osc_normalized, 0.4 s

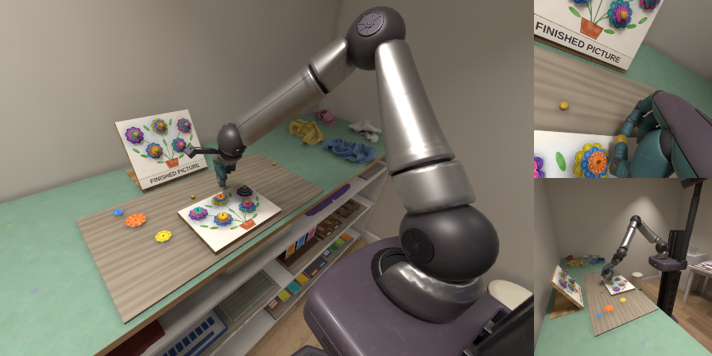R 604 136 82, 0 0 -100, 98 -20 0, 2, tips 18 34 106, 18 57 108, 6 45 62, -10 42 56, -22 42 51. Base. Camera -3 366 542, 69 -47 -56, -51 -86 9

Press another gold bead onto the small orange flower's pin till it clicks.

[-0.072, 0.014, -0.048, -0.007, -0.007, 0.082, 1.00, 0.000, 0.000, 0.000, 0.000, 0.000, 0.000, 0.000, 0.000, 0.000, 0.000, 0.000, 0.000, 0.000, 0.000, 0.000, 0.000, 0.000, 0.000]
